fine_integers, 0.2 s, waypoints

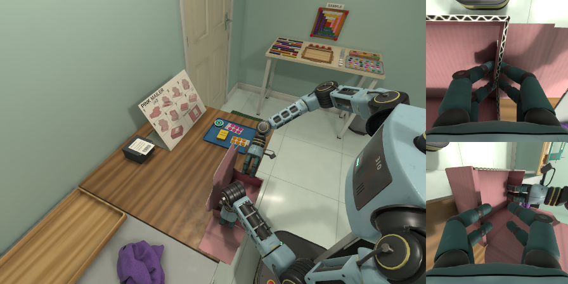R 431 -102 854, 0 82 -57, 0 57 82, 25, tips 19 -16 128, 19 25 131, -19 25 131, -19 -16 128. L 434 104 778, 0 0 -100, 1 100 0, 0, tips 18 4 130, 19 -8 130, -19 -4 130, -19 8 130. Base. Camera 343 462 1636, 29 -62 -72, -90 -43 0
43109,-10217,85357,-53,-27835,-14518,2531,1860,-1624,12829,1857,2527,13093,-1857,2519,13086,-1857,-1600,12827,43381,10390,77810,128,31384,19,0,1828,387,12982,1857,-835,12959,-1857,-440,12979,-1857,783,12974,0,0,0

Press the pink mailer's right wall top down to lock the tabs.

43101,-10108,84581,-55,-27833,-14534,4167,1860,-3325,13230,1857,2473,13119,-1857,2472,13105,-1857,-3401,13228,43328,10311,77552,156,31418,-12,0,1941,-1930,11475,1757,2800,10109,-1857,3151,10080,-1857,-2914,10075,-2,14,2
